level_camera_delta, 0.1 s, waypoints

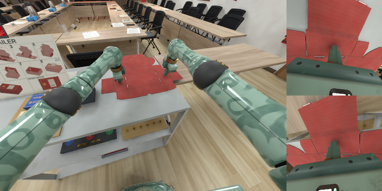R 164 415 581, -8 97 24, 25 25 -93, 0. L -158 415 498, -6 97 25, -26 -25 93, 0. Base. Head -8 48. Camera 437, 0 75 66, 100 0 0

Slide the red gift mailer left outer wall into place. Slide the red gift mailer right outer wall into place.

R500500500500499500501 L500500500500500500500 B506498500 E501500
